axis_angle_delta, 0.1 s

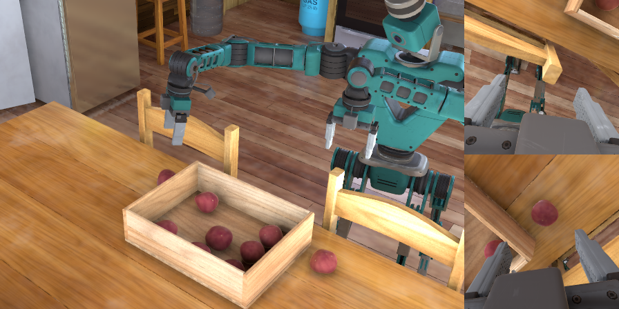R 441 -564 972, 11 -11 -99, -74 -68 -1, 87. L 403 -73 1039, 0 0 -100, 0 -100 0, 94. Camera 1755 187 1860, -77 -33 -54, -41 91 3

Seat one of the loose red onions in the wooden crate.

right position: 0.7 -1.2 -2.8; rotation: 0.69 0.72 0.00 4.3
